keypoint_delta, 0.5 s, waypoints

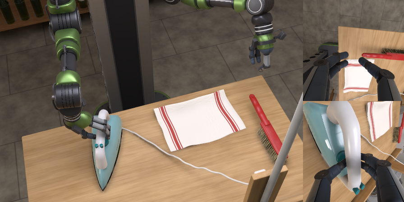R -223 1179 771, 59 81 0, 81 -59 1, 17, tips 0 -18 146, 12 16 147, -12 17 147. L 341 1116 1024, 0 100 0, 28 0 -96, 24, tips 0 21 146, 12 -20 147, -12 -20 147. Camera 1299, -4 79 61, 100 5 0

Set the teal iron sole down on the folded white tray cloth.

R500500500514490500486510500t500520492i500485496m500485495 L500500500499500504501500495t500500500i500500500m500500501
